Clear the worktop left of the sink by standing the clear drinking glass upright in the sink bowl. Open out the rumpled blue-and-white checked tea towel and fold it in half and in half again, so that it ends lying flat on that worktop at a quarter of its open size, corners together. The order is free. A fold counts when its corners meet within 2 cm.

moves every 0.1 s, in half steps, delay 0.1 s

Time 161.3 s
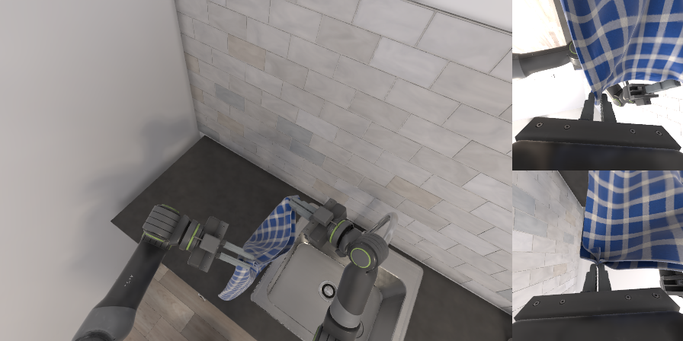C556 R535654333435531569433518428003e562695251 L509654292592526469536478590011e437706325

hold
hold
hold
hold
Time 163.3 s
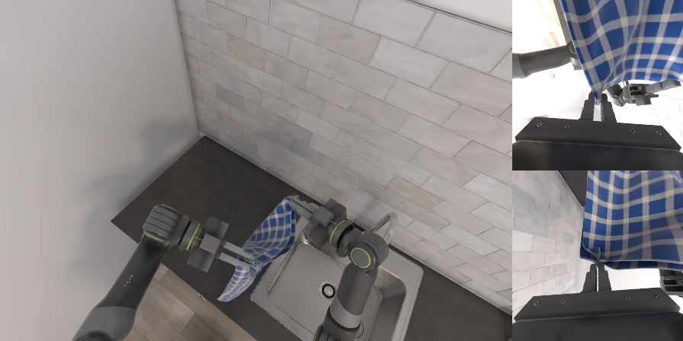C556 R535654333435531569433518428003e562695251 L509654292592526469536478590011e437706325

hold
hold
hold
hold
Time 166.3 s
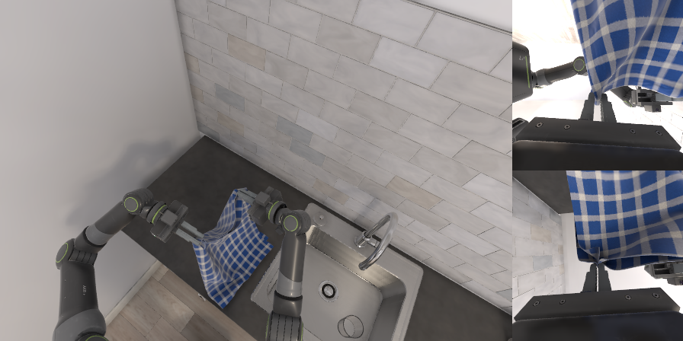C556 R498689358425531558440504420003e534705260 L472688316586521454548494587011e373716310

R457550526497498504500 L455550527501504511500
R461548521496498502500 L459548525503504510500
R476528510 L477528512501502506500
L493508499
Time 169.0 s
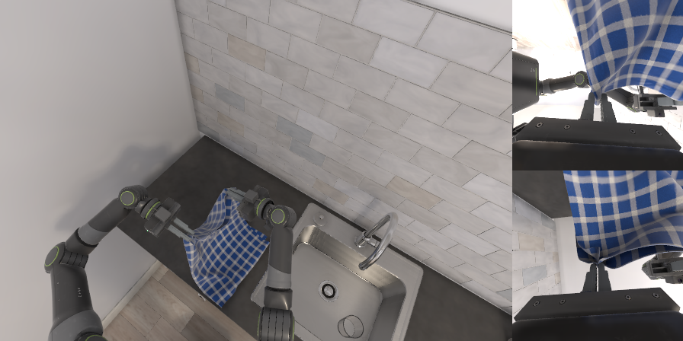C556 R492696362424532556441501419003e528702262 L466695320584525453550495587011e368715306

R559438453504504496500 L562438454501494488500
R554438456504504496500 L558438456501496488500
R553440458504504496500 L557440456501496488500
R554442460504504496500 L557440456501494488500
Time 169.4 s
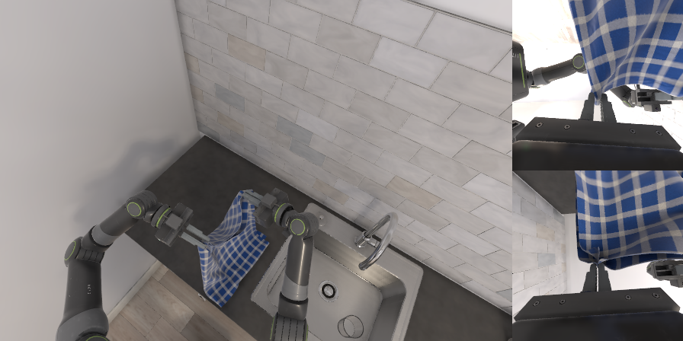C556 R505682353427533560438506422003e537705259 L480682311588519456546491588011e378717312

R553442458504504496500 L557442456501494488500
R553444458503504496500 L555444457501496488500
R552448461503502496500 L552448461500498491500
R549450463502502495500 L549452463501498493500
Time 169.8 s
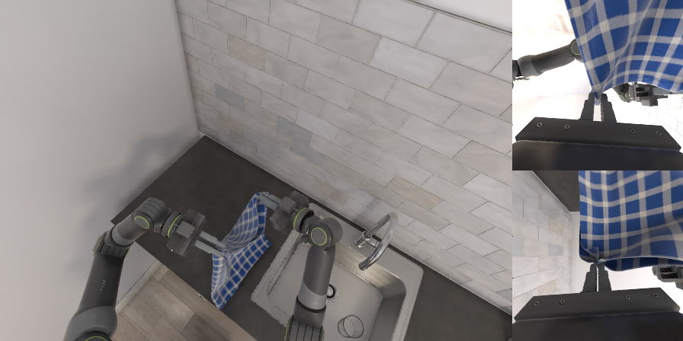C556 R518670345430534564436510424003e546702257 L493670302591511460542486590011e396720318

R545452464502502495500 L549454463502496495500
R545454464503502496500 L547454464502496495500
R545456464501502497500 L546454462501498493500
R541462466501502497500 L545462464500498496500
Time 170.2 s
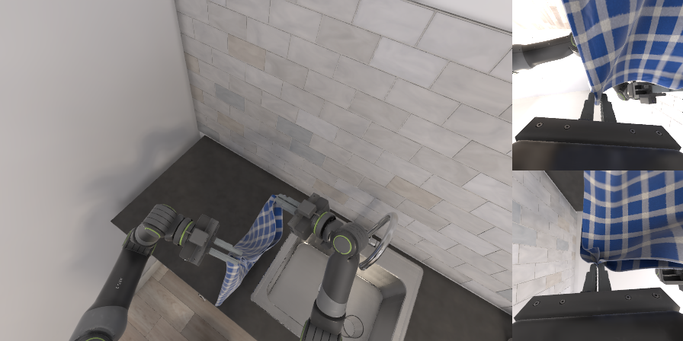C556 R528660338433535565435513425003e555696254 L504660295592507462539484591011e417720321

R539468470501502497500 L540470469501498497500
R534474474500502496500 L535476472501498497500
R529480477 L531480473499500498500
R526484476500500496500 L530484474499500498500
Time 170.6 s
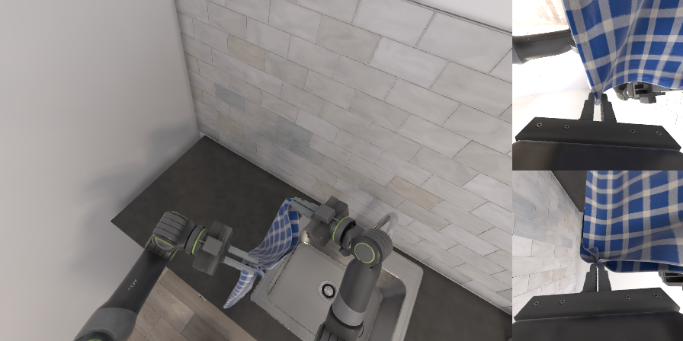C556 R537654332435537566434515426003e562691251 L513653289593505463538483591011e437718320

R525486479 L527486478499500498500
R515490486499502498500 L517492485
hold
L496498497
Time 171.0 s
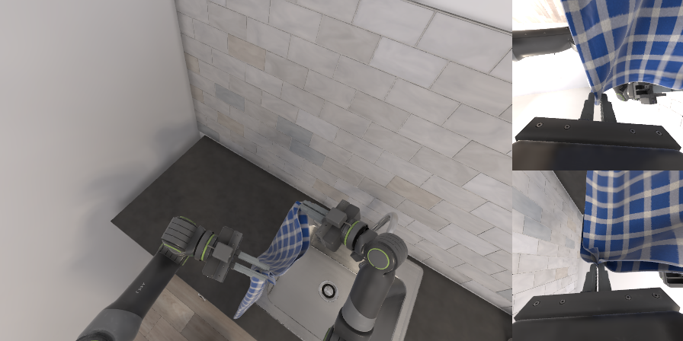C556 R542652329436539567434516427003e566688249 L518651285593504463538483591011e448718317

hold
hold
hold
hold
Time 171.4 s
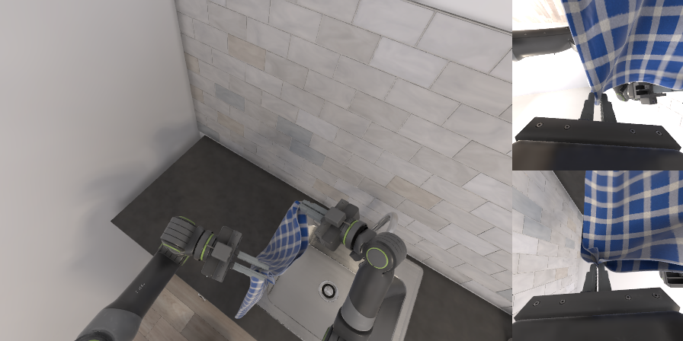C556 R541652329436539566434516427003e566688249 L517651286593504463538483591011e448718317

hold
hold
hold
hold
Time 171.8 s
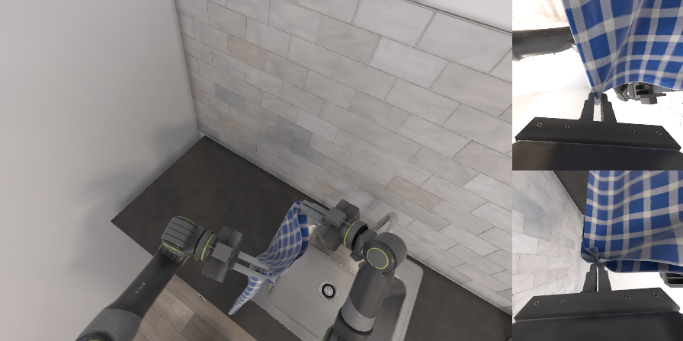C556 R541652329436539566434516427003e565688249 L517651285593504463538483591011e448718317

hold
hold
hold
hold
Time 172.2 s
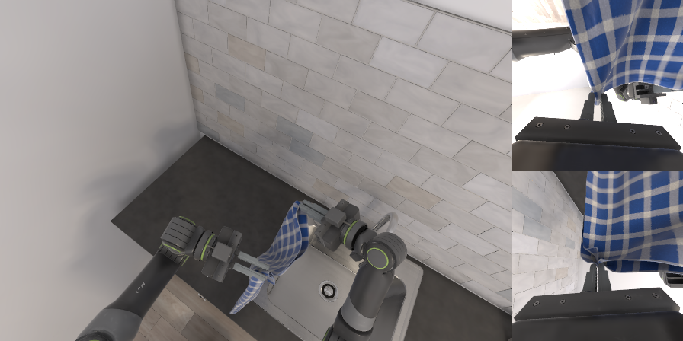C556 R541652329436539566434516427003e565688249 L517651285593504463538483591011e448718317

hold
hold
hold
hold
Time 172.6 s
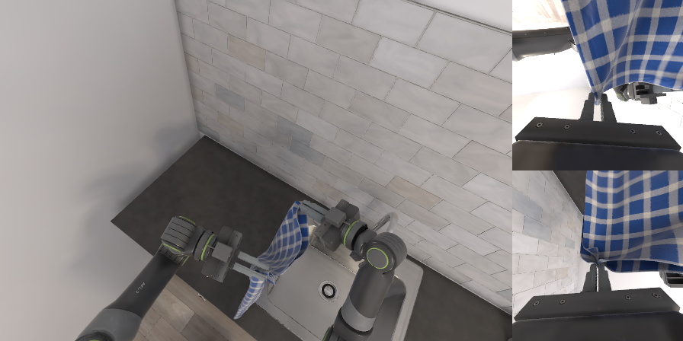C556 R541652329436539566434516427003e565688249 L517651285593504463538483591011e448718317

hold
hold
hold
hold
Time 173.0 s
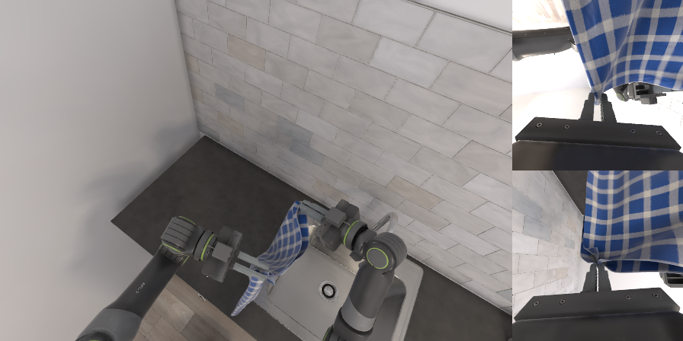C556 R541652329436539566434516427003e565688249 L517651285593504463538483591011e448718317

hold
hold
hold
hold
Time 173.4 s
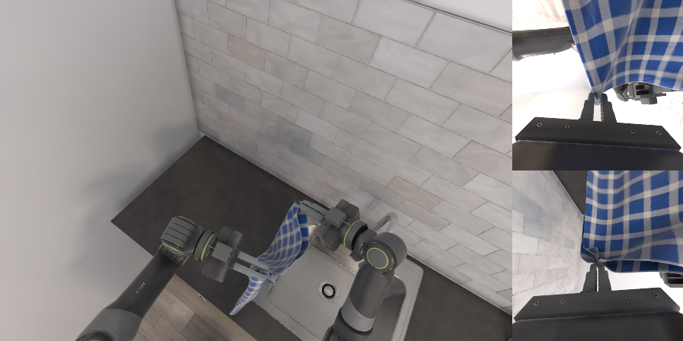C556 R541652329436539566434516427003e565688249 L517651285593504463538483591011e448718317

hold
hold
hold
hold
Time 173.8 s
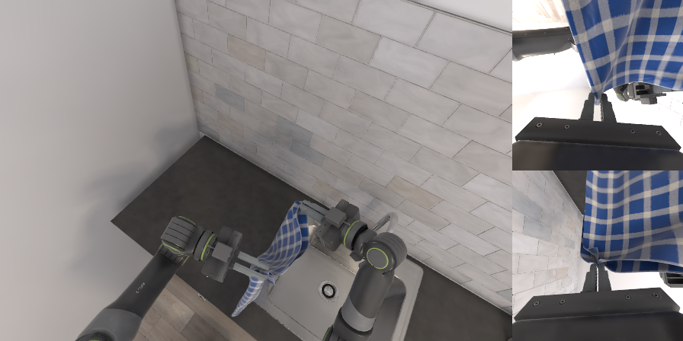C556 R541652329436539566434516427003e565688249 L517651285593504463538483591011e448718317

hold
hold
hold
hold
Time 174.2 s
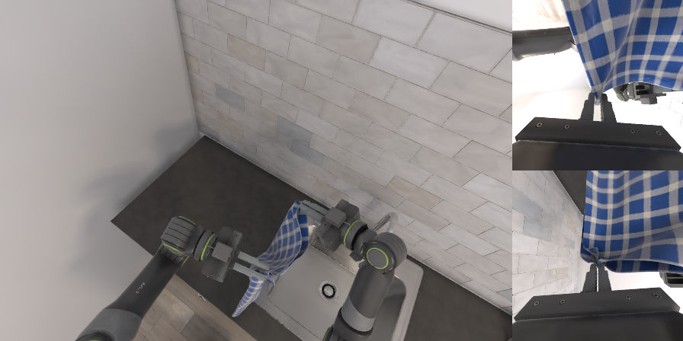C556 R541652329436539566434516427003e565688249 L517651285593504463538483591011e448718317

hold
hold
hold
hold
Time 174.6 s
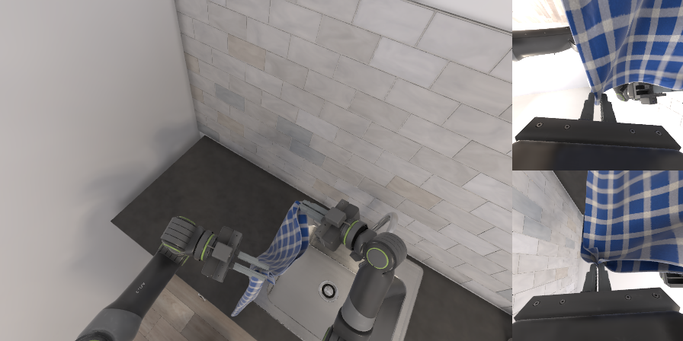C556 R541652329436539566434516427003e565688249 L517651285593504463538483591011e448718317

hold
R503502496 L504502496
R504504496 L509504496
R509506496 L513506494
R509508496 L513508494
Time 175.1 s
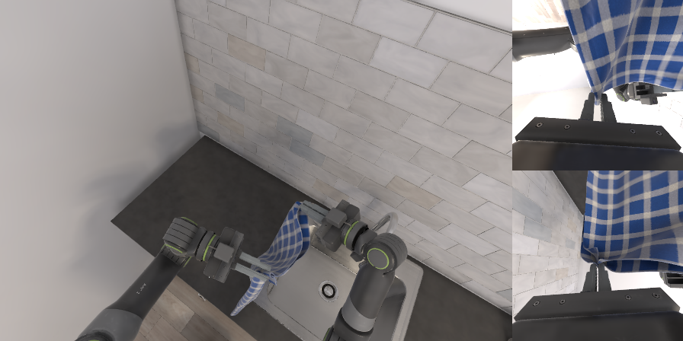C556 R542652329436539566434516427003e566689249 L519652285593504462538483591011e450719316

R510508497 L514508493
R510508497 L514508493
R511508495 L513508496
R509508496 L513508496
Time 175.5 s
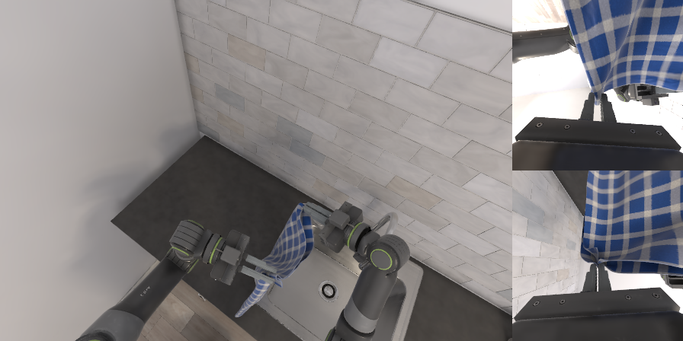C556 R545655329436539566434516427003e567690248 L522654285593504462538483591011e454722312

R507506496 L511508495
R505506497 L507506496
R495508503501498502500 L495508503
R480510510499498503500 L480510510
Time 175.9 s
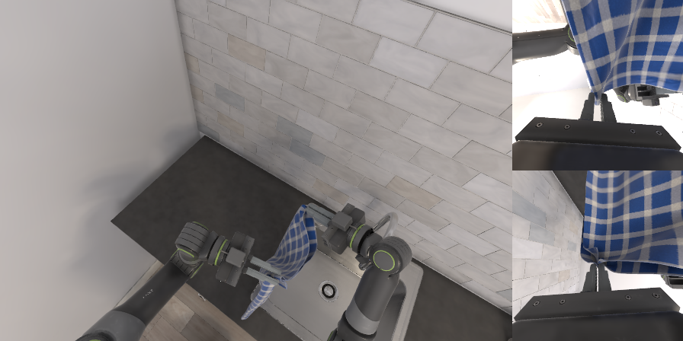C556 R546657329435538566434516427003e567691248 L524657285593504463538483591011e456724310

R461514521499498503500 L463514520
R448518530500496504500 L450518529
R442522535498496505500 L442520535501502502500
R440522536497498504500 L438522537499504507500
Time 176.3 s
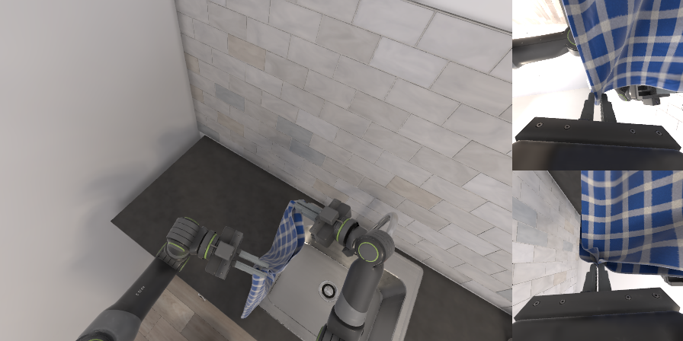C556 R536661336433537564435513425003e561694252 L515661291592505462538483591011e439726316

R440524536499498503500 L438526537500504509500
R440530536500498504500 L436528538499504507500
R440538536500498504500 L435536541499504507500
R440546536500498504500 L433546544500504509500
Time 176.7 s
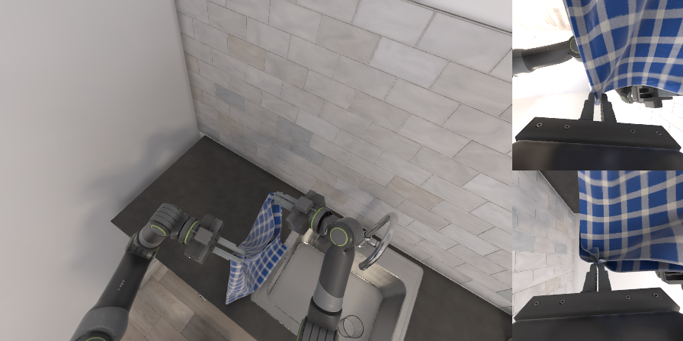C556 R524667344431536563436511424003e553696255 L502667299591510460541486590011e419724320

R438552537500498504500 L430554543500506509500
R440556536498498505500 L432556543500506509500
R452548530 L443548535499504507500
R465538519499498503500 L459538525498502505500
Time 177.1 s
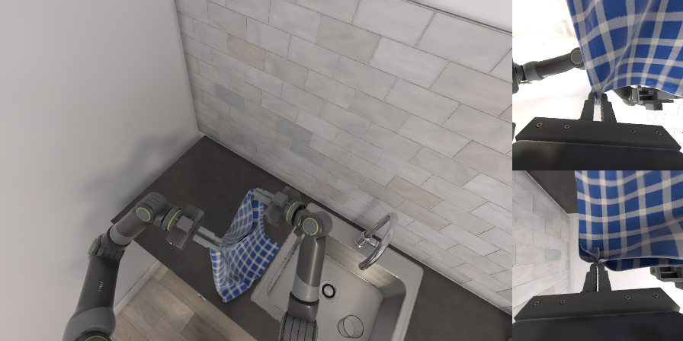C556 R510679353428534561437507422003e542701259 L487679310589515457545490589011e392722316

R472534516 L465534519500502504500
R470534517501500502500 L463534520501502506500
R458544523500498504500 L452546528501504506500
R446556531 L442558535499504507500
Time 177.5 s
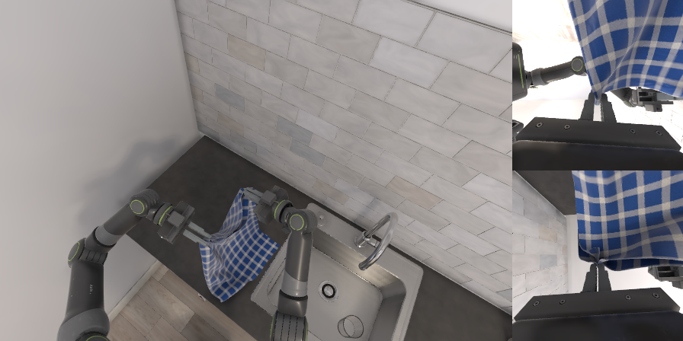C556 R503688359427533560438506422003e536703260 L478687316587519455547492588011e379720311

R448560530499498503500 L444560536500504509500
R458554523499498503500 L453552527500504509500
R480530510499500503500 L477530512
L496508500
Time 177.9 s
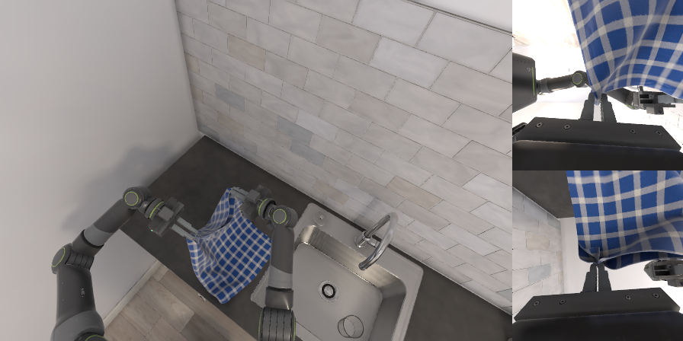C556 R492701366425531558439504420003e528701262 L466700324585523452550496587011e370719306

L502498495501500502500
hold
hold
hold
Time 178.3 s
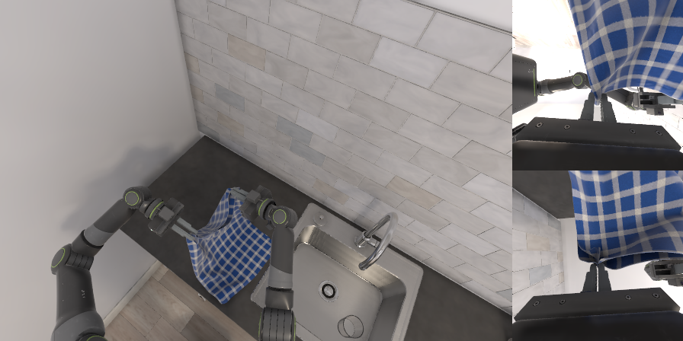C556 R493701366425531559439503421003e528702262 L466700323585524452550496587011e370719306

R496498493
R496498493
R498496492 L502498495
hold
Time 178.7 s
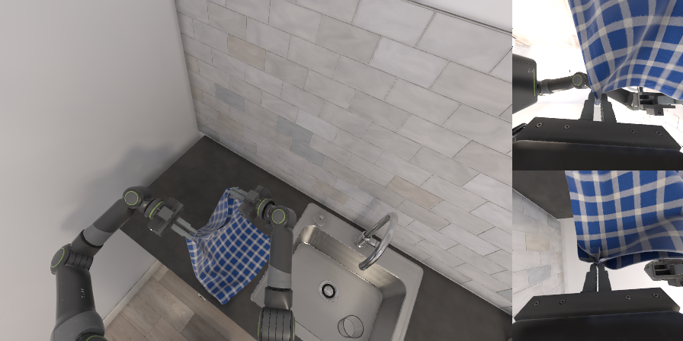C556 R492701366425531559439503421003e528702262 L466700324585524452550496587011e370719306

hold
hold
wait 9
R499484494501500502500 L496482500
R497468495 L492468502
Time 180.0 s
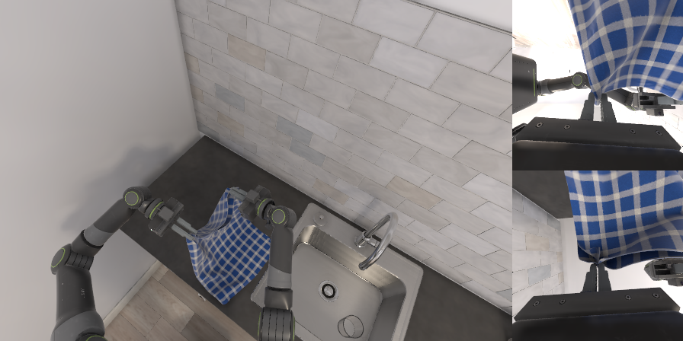C556 R492700366425531559439503421003e528702262 L466700323585524452550496587011e370719306

R497462495 L490464503499500498500
R496464493503500501500 L490462503
R496464493 L490462503
R497466495501498502500 L492466502499500498500
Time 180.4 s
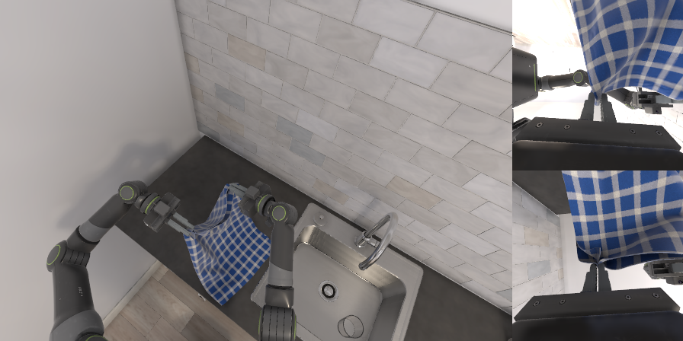C556 R492693366425530559439504421003e528698263 L464693325585523452550496587011e369713307

R497478495 L496478500
R499492494
L500498496
hold
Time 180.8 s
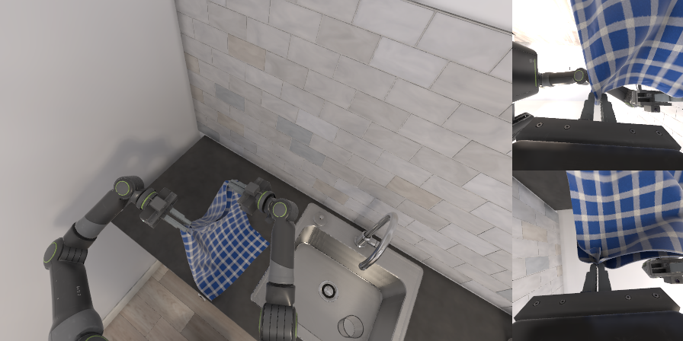C556 R491689366424530558440503420003e528694263 L463688326585522452550496587011e368710308

hold
hold
R502498490
R504498489
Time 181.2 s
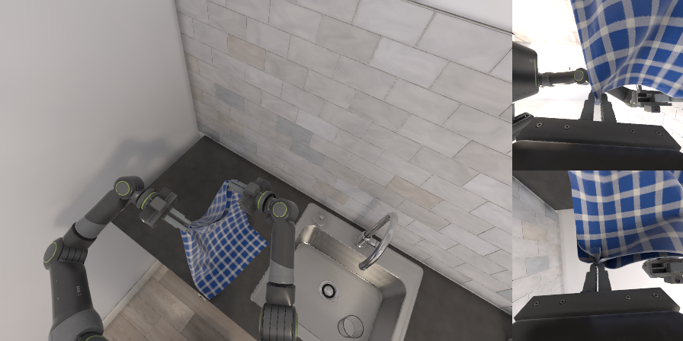C556 R491689367424529558440503420003e528694263 L463688326585522452550496587011e368710308

L501498493
R500498491
L500498496
hold
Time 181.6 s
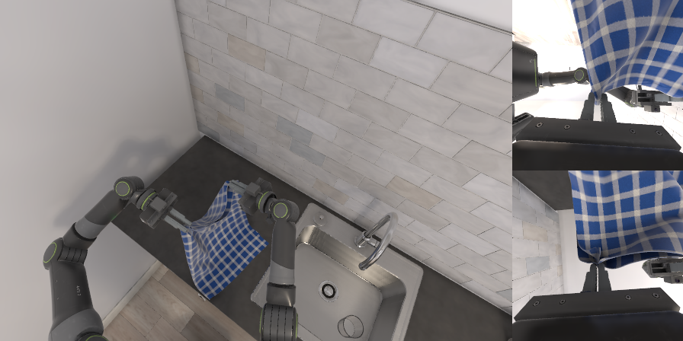C556 R492689366424529558440503420003e529695263 L463688325585522452550496587011e368710308

hold
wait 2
R518464487500504500500 L519466488502498495500
R535432481499506503500 L539434483503496492500
R547422477499508503500 L548422479502496490500
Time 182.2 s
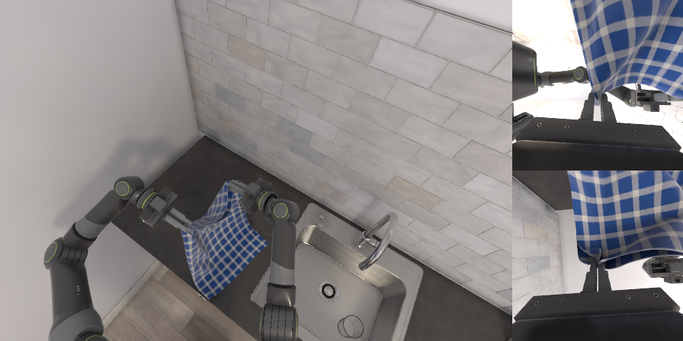C556 R493686366425530559439503421003e530695263 L464686325586521453549495587011e369710309

R548424479498508501500 L550424480501496488500
R550430480496506502500 L554430482501494488500
R556436482498508501500 L556438483500494491500
R565448483498514501500 L565446483501496493500
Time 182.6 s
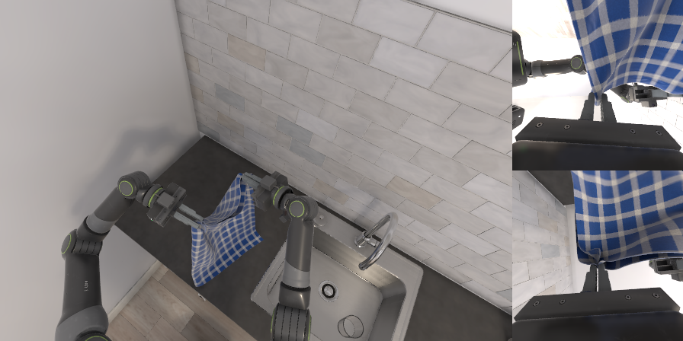C556 R504670362428530563434501424003e537688262 L476669322589515456545490589011e380709316

R572454483498518501500 L576456483
R581462483499520498500 L585464483504498498500
R586468484499520498500 L590468484504496498500
R588472483497522499500 L592470484
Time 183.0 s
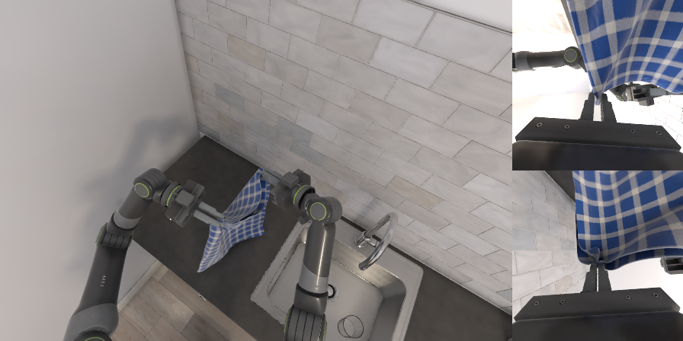C556 R520660360437531571425500434003e545684260 L492660319590512458543488589011e404711323

R588474483496522497500 L592474484503496496500
R587478482498520496495 L589478481
R584480481499520498500 L586482480502496499500
R579486479499520498500 L583488479
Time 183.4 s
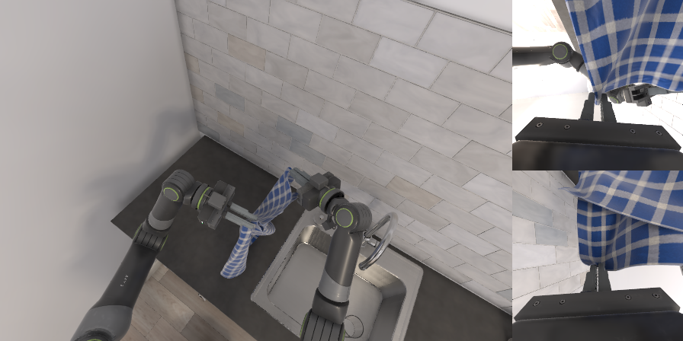C556 R540654357450534580416500446002e553681257 L513654316591511460541486590011e431711324

R575492476499516498500 L578494477
R573498475497514499500 L572498478
R571502476497514499500 L569500477500502500500
R565504474499514498500 L568504475
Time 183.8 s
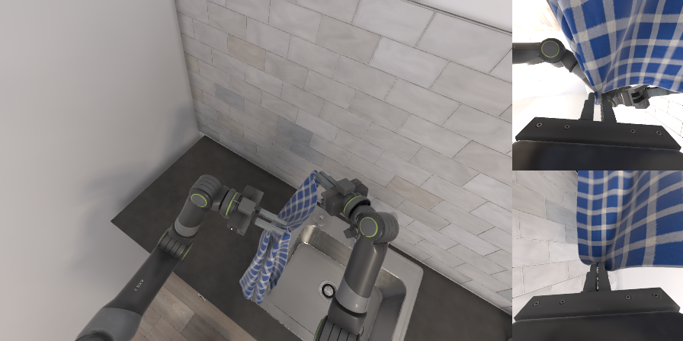C556 R558653353461535585409500458002e561680253 L531653312591511461540485590011e451711319

R565508473499514498500 L567508474
R561510474498512501500 L565512474499500503500
R556514477498512501500 L559514475
R540524482499510498500 L544522481498502501500
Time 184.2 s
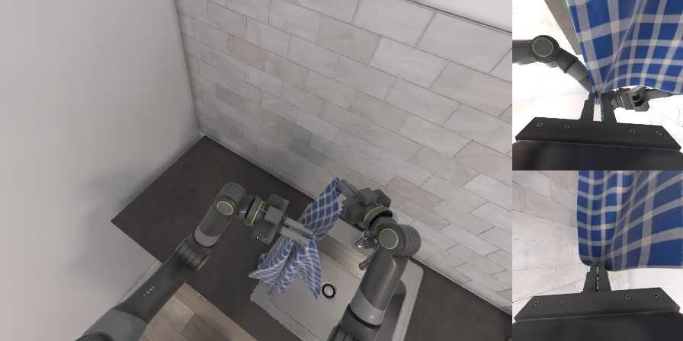C556 R574655348470537588405500468002e568683247 L549655306591512460542486590011e467711309

R525532488499508498500 L528532489
R511542495497506499500 L512542496498502501500
R499548498497504499500 L502548499496504502500
R494552501497502499500 L496552500496504502500
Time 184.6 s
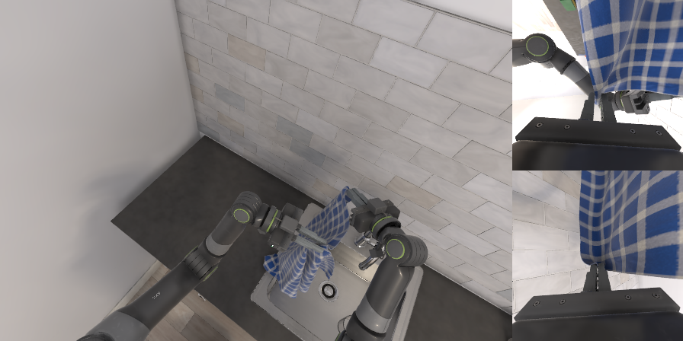C556 R580662346475538589404500473002e570688246 L555662304590512459543488590011e470715306

R494554501497502499500 L493554499
R493554499497502499500 L493554499499502503500
R493550499497502499500 L493550499497504504500
R495530498 L495530498
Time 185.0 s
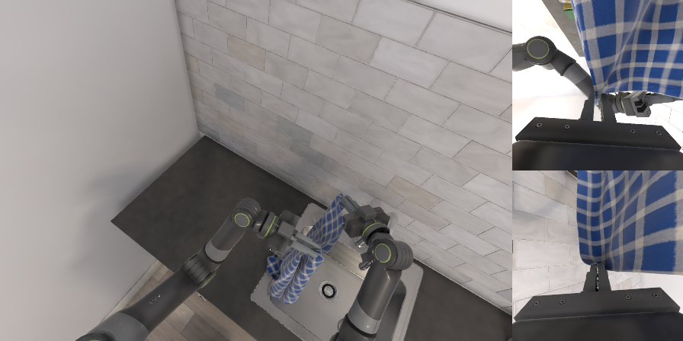C556 R580674347477540589403500475002e569698245 L554674305589513456545490589011e468724302

L497510499
R496498497
hold
hold
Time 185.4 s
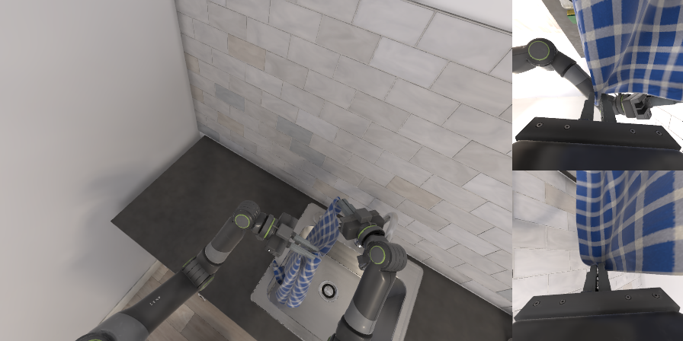C556 R579678347477541589403500475002e569701245 L554679305588513455546492588011e467727301

hold
R497498499
R496498502 L496498500
R495498503 L494498501
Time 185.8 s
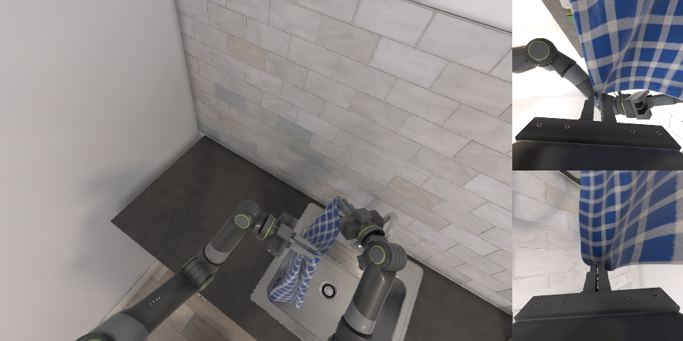C556 R579678347477541588403500475002e569701245 L554678305588513455546492588011e467727301

hold
hold
hold
hold
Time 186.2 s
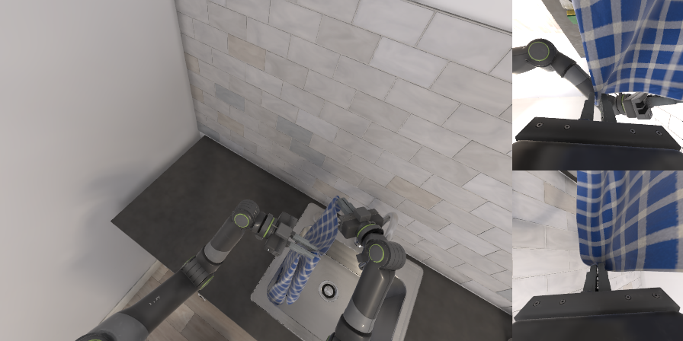C556 R579678348478541589403500475002e568700245 L553678306588513455546492588011e467727301

hold
hold
hold
hold
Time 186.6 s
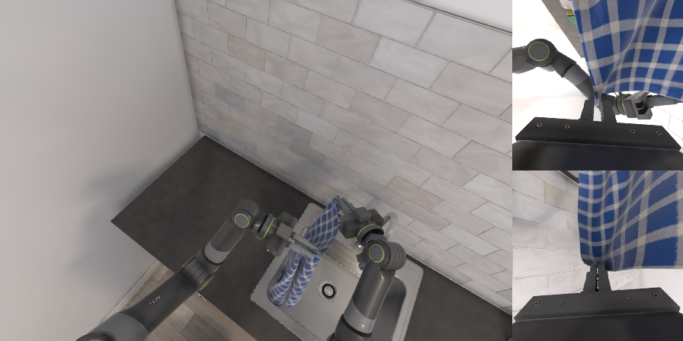C556 R579678348477541589403500475002e568700245 L554678306588513455546492588011e467727301

hold
hold
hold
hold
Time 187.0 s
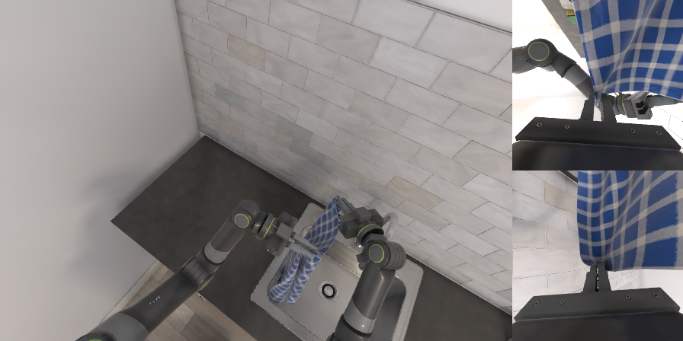C556 R579678348477541589403500475002e568700245 L554678306588513455546492588011e467727301

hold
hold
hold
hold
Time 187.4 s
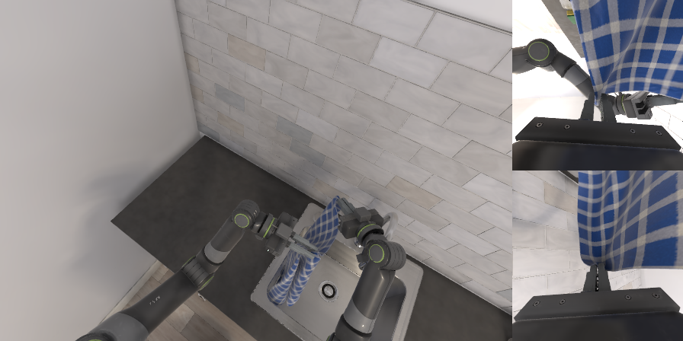C556 R579678348477541589403500475002e568700245 L554678306588513455546492588011e467727301

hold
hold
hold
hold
